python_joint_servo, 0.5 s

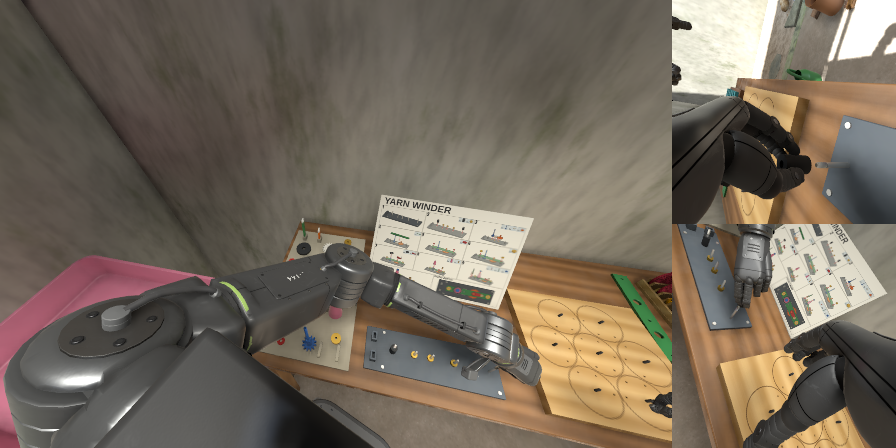R joints -30 77 23 94 111 -65 -65, 400 -462 209, 0 0 -100, 58 82 0, 81, tips 13 -10 103, 18 89 104, 3 90 105, -11 90 102, -24 88 86. L joints 59 -8 -97 71 45 -36 -13, 430 -248 93, 41 -7 -91, 14 99 -1, 11, tips 13 -27 104, 20 -49 105, 6 -51 106, -9 -36 47, -18 -35 43. Torso joints 809. Base. Camera 124 36 700, 61 34 -72, 49 -87 0
right.servo_j([-0.517, 1.339, 0.407, 1.641, 1.941, -1.140, -1.137])
right.gripper.move(0.081)
right.move_thumb(0.013, -0.010, 0.103)
right.move_index(0.018, 0.089, 0.104)
right.move_middle(0.003, 0.090, 0.105)
right.move_ring(-0.011, 0.090, 0.102)
right.move_little(-0.024, 0.088, 0.086)
left.servo_j([1.029, -0.139, -1.694, 1.235, 0.784, -0.632, -0.230])
left.gripper.move(0.011)
left.move_thumb(0.013, -0.027, 0.104)
left.move_index(0.020, -0.049, 0.105)
left.move_middle(0.006, -0.051, 0.106)
left.move_ring(-0.009, -0.036, 0.047)
left.move_little(-0.018, -0.035, 0.043)
torso.move(0.809)
base.move(0.000, 0.000, 0.000)

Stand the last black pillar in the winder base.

right.servo_j([-0.516, 1.339, 0.403, 1.640, 1.942, -1.138, -1.139])
left.servo_j([1.002, -0.134, -1.670, 1.211, 0.831, -0.624, -0.293])
left.gripper.move(0.000)
left.move_thumb(0.014, -0.039, 0.101)
left.move_index(0.019, -0.044, 0.103)
left.move_middle(0.005, -0.044, 0.103)
left.move_little(-0.018, -0.034, 0.044)
